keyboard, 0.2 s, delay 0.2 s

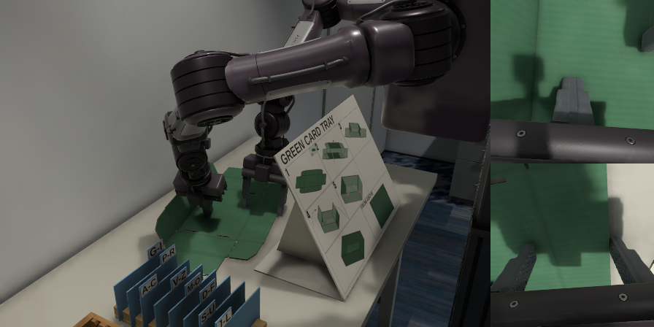R 38 598 1034, -10 98 -14, 93 4 -37, 81. L -96 596 1018, 12 90 41, 96 1 -30, 0. Base. Camera 614, 0 42 91, 100 1 0

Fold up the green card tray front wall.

R> a2 r1 s4 q5 x1
